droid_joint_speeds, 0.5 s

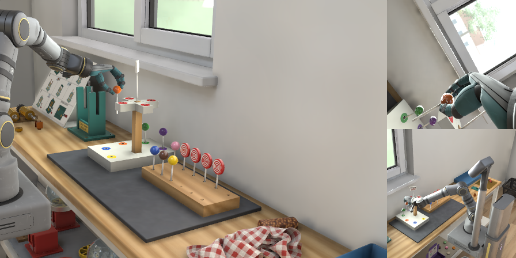R joints -46 19 1 97 95 -50 -84, 533 278 243, 53 -20 -83, 85 4 53, 20, tips 13 20 105, 18 53 106, 4 54 105. Torso joints 456. Base. Camera -175 -1154 546, 56 78 -26, 82 -57 5

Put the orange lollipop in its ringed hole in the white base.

[-0.01, 0.31, -0.08, 0.06, -0.34, 0.05, 0.50, 0.93, 0.000, 0.000, 0.000, 0.000, 0.000, 0.000, 0.000, 0.000, 0.000, 0.000, 0.000, 0.000, 0.000]
